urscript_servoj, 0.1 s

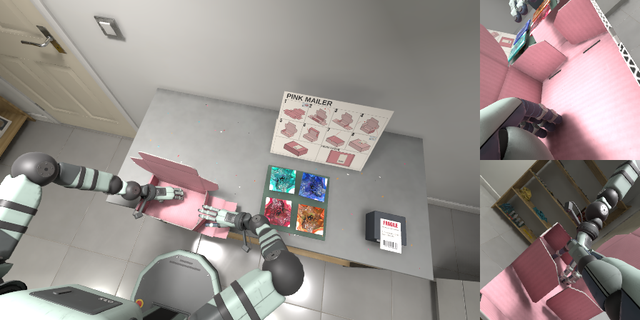R joints 93 44 17 88 -32 -37 -111, 408 -201 863, 0 35 -94, 7 94 35, 26, tips 47 87 62, 22 120 81, 4 130 84, -15 122 82. L joints 93 8 21 92 -15 11 -76, 450 29 814, 2 -1 -100, -43 90 -2, 77, tips 13 6 105, 17 -84 105, 3 -84 105, -11 -85 102. Torso joints 831. Base. Camera 290 -317 1819, 38 10 -92, 25 -97 0
servoj([1.6244, 0.7693, 0.2978, 1.5416, -0.5573, -0.6394, -1.9330]) # right
rq_move(174) # right
set_thumb([0.047, 0.087, 0.062]) # right
set_index([0.022, 0.120, 0.081]) # right
set_middle([0.004, 0.130, 0.084]) # right
set_ring([-0.015, 0.122, 0.082]) # right
servoj([1.6224, 0.1445, 0.3729, 1.6066, -0.2607, 0.1872, -1.3195]) # left
rq_move(11) # left
set_thumb([0.013, 0.006, 0.105]) # left
set_index([0.017, -0.084, 0.105]) # left
set_middle([0.003, -0.084, 0.105]) # left
set_ring([-0.011, -0.085, 0.102]) # left
set_torso([0.831])
set_base([0.000, 0.000, 0.0000])

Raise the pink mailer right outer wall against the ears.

servoj([1.7701, 0.7589, 0.1717, 1.6990, -0.4454, -0.5213, -1.9319]) # right
rq_move(173) # right
set_index([0.022, 0.120, 0.082]) # right
set_middle([0.004, 0.131, 0.084]) # right
servoj([1.5996, 0.1365, 0.3683, 1.5830, -0.2518, 0.1719, -1.3170]) # left
rq_move(19) # left
set_thumb([0.014, 0.002, 0.106]) # left
set_middle([0.004, -0.086, 0.106]) # left
set_torso([0.830])
set_base([0.000, 0.000, -0.0001])
